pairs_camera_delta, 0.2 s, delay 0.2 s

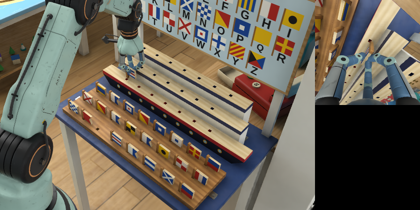R -96 -137 1372, 0 70 71, 68 -52 51, 3, tips 0 -13 146, 6 6 144, -6 6 144. Base. Camera 1733, 2 -72 -69

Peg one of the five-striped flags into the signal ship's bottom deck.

position x=+0 y=+3 z=+2 rotation rx=+0.2 ry=+0.0 rz=-0.1 grip=-3 thumb thumb_x=+0 thumb_y=+12 thumb_z=-6 index index_x=-10 index_y=-8 index_z=-7 middle middle_x=+10 middle_y=-8 middle_z=-7
